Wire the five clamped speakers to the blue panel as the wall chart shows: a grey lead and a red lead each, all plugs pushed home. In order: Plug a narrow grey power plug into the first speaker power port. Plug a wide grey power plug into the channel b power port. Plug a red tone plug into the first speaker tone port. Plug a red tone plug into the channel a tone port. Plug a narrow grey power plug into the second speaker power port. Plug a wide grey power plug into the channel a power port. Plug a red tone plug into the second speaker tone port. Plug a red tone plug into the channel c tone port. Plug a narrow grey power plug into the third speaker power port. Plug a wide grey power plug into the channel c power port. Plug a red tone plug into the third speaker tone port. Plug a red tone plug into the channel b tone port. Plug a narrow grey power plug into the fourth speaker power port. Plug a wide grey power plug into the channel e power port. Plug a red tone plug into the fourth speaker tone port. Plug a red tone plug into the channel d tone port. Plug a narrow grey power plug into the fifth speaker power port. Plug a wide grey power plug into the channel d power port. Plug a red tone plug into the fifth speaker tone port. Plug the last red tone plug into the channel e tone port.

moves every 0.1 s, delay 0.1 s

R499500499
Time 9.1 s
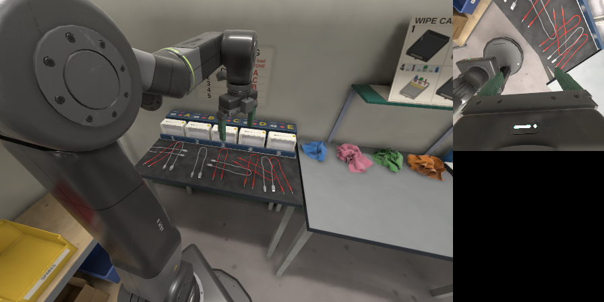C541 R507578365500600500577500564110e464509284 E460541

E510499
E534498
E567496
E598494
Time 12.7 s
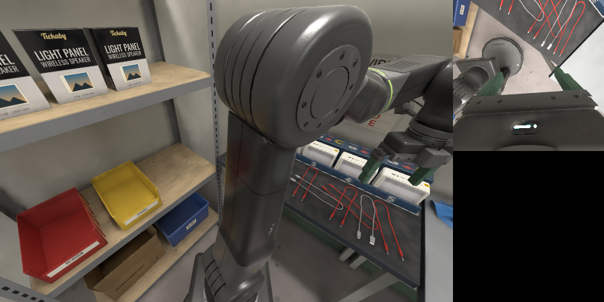C538 R598579322500600500600500494110e510510292 E503538

B513498423
B514498421
B515498421
B514498422
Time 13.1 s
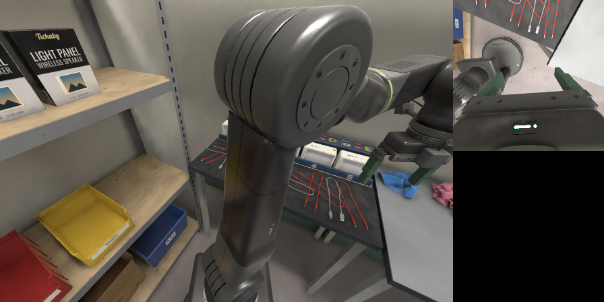C538 R598579322500600500600500494110e510510292 E503538

B514498423
B513498426
B512498431
B511498437
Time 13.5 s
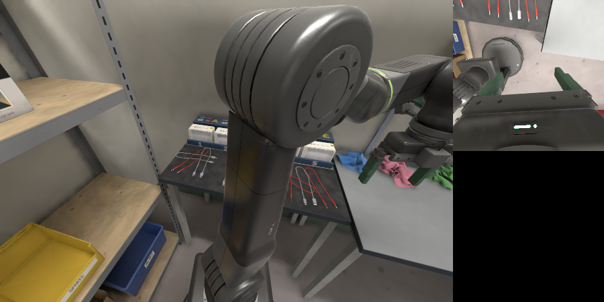C538 R598579322500600500600500494110e510510292 E503538

B511499443
B509499450
B507499458
B506499468
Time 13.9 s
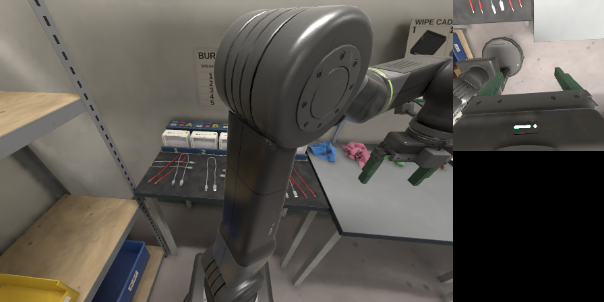C538 R598579322500600500600500494110e511510292 E503538

B504500477
B502500487
hold
hold
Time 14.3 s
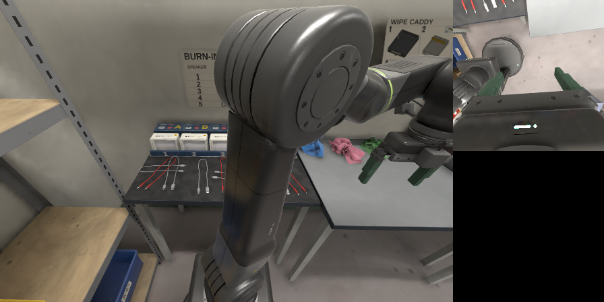C538 R598579322500600500600500494110e511510292 E503538

hold
R489502512499500500500
R478505525498500500500
R471506534497500500500
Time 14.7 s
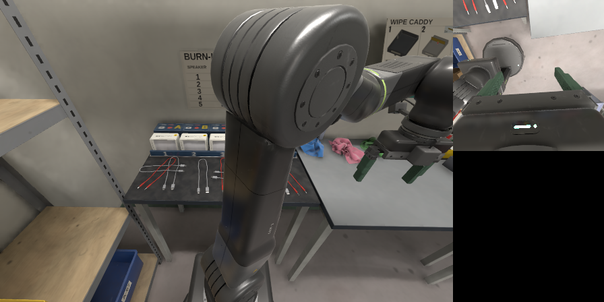C538 R595580325500600499600500494110e510510292 E503538

R468507538497500500500
R467508540498500500500
R466508540498500500500
R466507540497500500500
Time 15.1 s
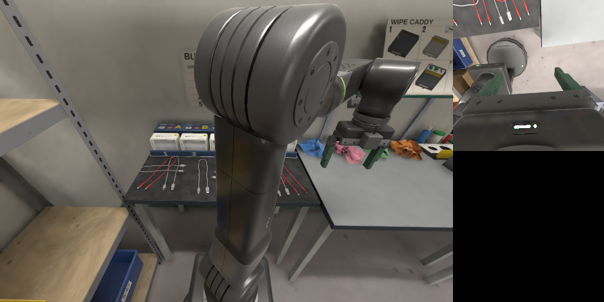C538 R582583342500600494600500494110e507510292 E503538

R466508540497500501500
R466508540498500501500
R466508541498500501500
R466508541497500500500
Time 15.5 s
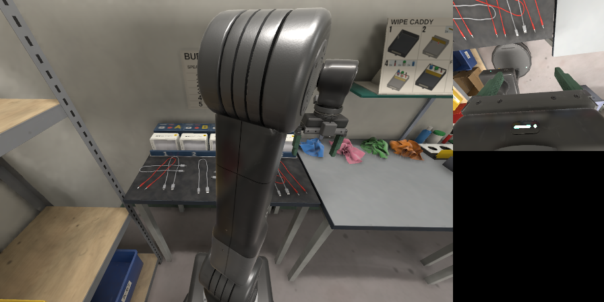C538 R567587359500599490600500494110e507510296 E503538

R467508540497500500500
R467508539498500501500
R468508538498500501500
R472507534498500501500
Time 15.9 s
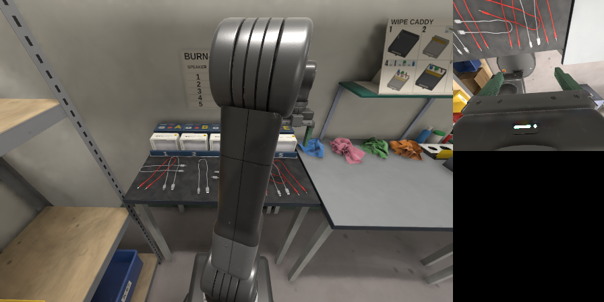C538 R553590377500599485600499494110e508511306 E503538

R477505528498500501500
R487503515
R496501504
hold
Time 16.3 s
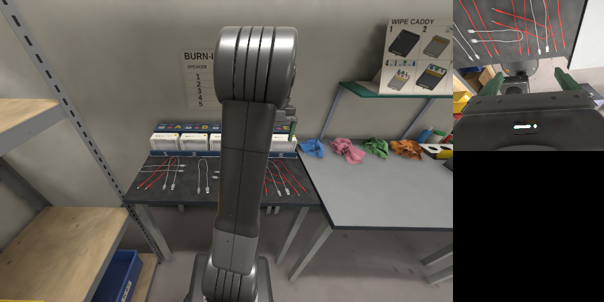C538 R545592387499598482600500494110e508513315 E503538

R500499499
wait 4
R500499498
hold
hold
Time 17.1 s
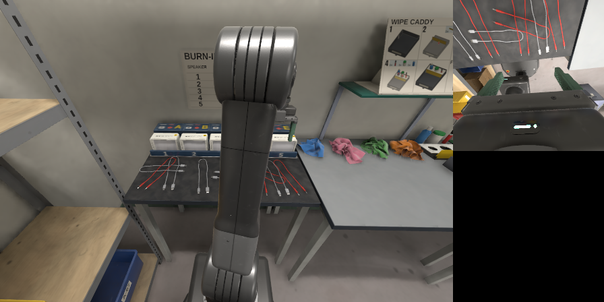C538 R545592387499598482600500494110e508513315 E503538

hold
R484504499496499500460
R467509499492498500460
R456513500489498500460
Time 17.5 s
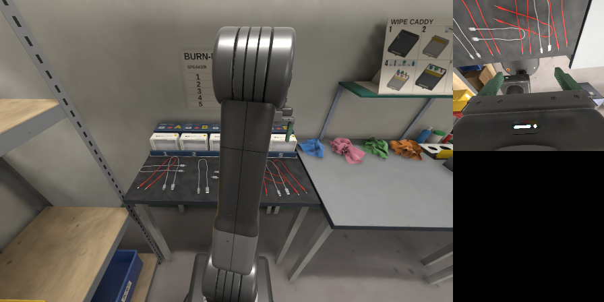C538 R540594387499598478600500495110e508513315 E503538

R451515499488498500500
R449516499488497501460
R449517499489497501460
R450518499489498500470
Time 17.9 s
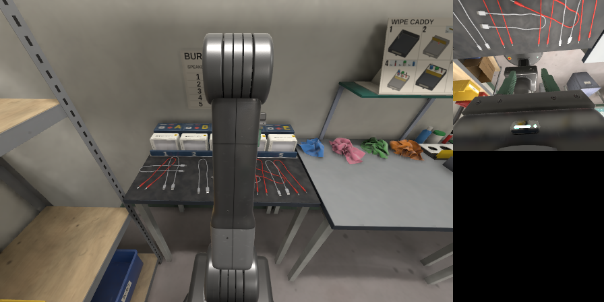C538 R519600387500592462600500500044e503515322 E503538

R450518499489498500500
R450519499488498501500
R451521499488498501500
R453523499489498500500
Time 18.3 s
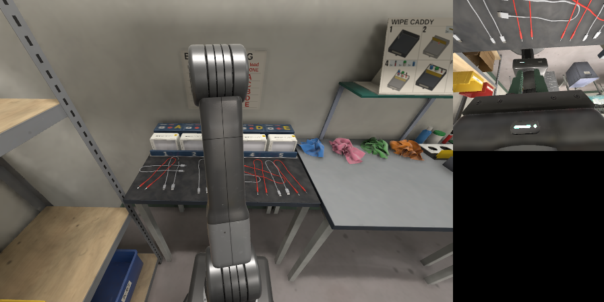C538 R497609387502584446600499503023e495520333 E503538

R454525499489498500500
R456528499489498500500
R459531500489498500500
R465534499489497500500
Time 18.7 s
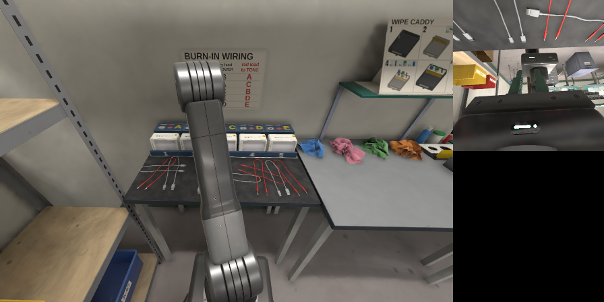C538 R477621387505573432600499507023e484529345 E503538

R472535499490498500500
R482532499492499500500
R492527499494499500500
R498516499497499500500
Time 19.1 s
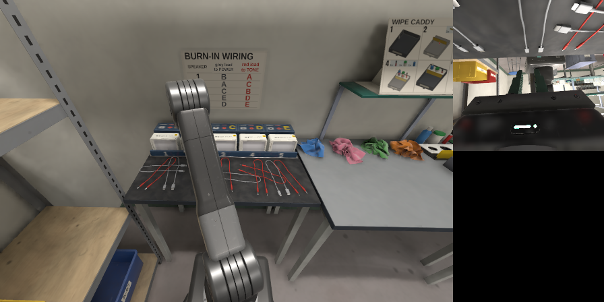C538 R466636387508563423599500510023e474541357 E503538

hold
hold
hold
hold
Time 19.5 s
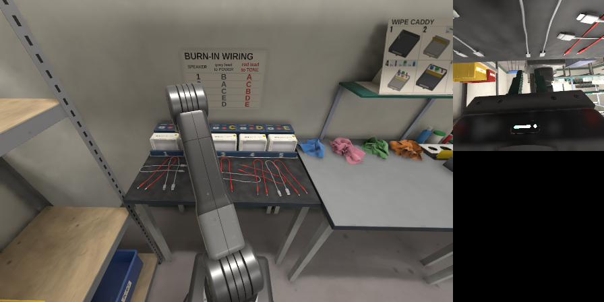C538 R466638387509562422599500511023e472544360 E503538

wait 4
R501499500
hold
hold
hold
R503511488
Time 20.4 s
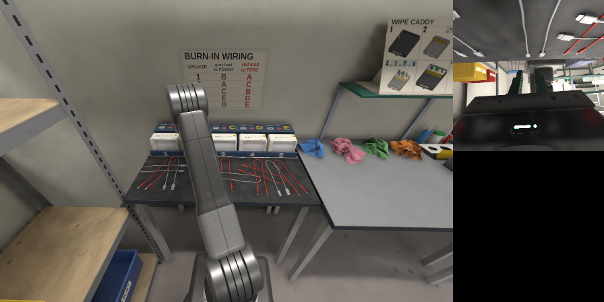C538 R466638387509562422599500511023e473544360 E503538

R504522478
R503526477
R503524481
R503520486
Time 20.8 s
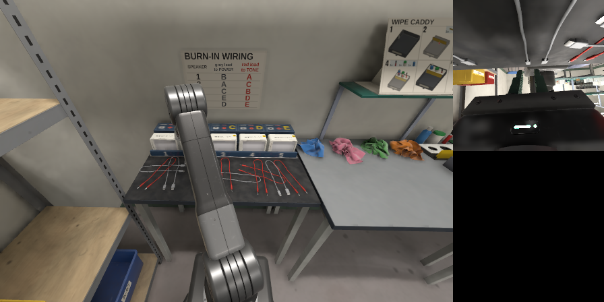C538 R467648379509561422599500511023e472545360 E503538

R502515491
R501508496
hold
hold
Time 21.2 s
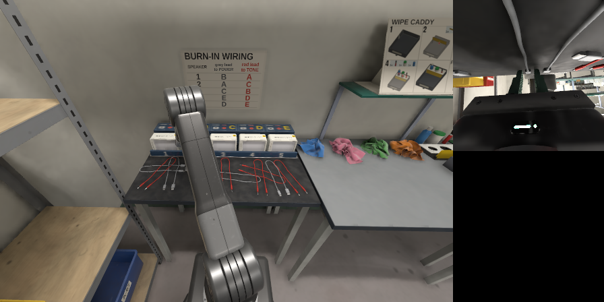C538 R468653376509561422599500511023e471546362 E503538

R501500499
R501500499500500500477
hold
hold
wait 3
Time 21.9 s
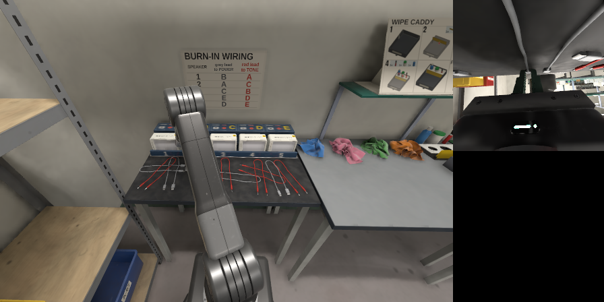C538 R468653376509561421599500511011e471546362 E503538

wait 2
R496485499503500500500
R491469498506501500500
R486458497509501501500
R481454497510501501500
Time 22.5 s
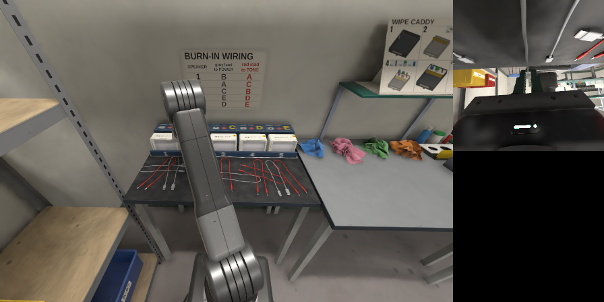C538 R465644376508566425599499510011e471541356 E503538

R477453497512501501500
R475453497514501502500
R473454496515501502500
R472455496515502502500
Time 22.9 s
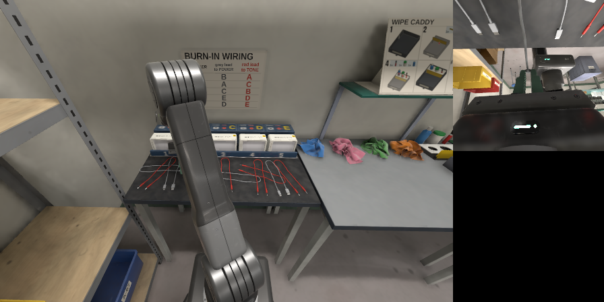C538 R454624375506580440600499509011e474527338 E503538

R471455496516502502500
R470456496516502502500
R469456496517502501500
R469457497517501501500
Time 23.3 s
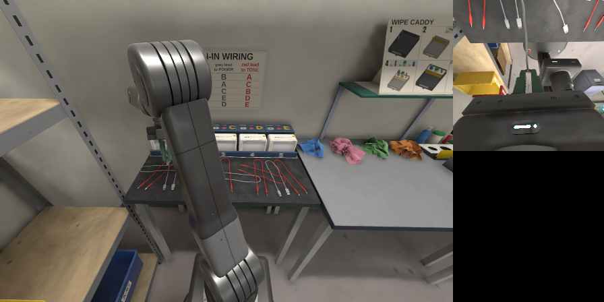C538 R441604374503592461600500506011e477518321 E503538

R469457498518501501500
R468460501518502502500
R470471511519502502500
R474484524519501501500
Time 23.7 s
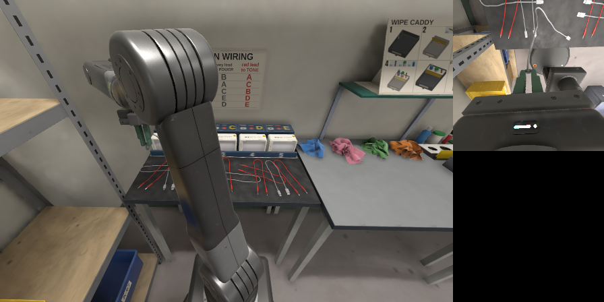C538 R426586374501599488600500503011e480514308 E503538

R479500538518501501500
R483513549517502501500
R486519554517502501500
R488519555517501500500
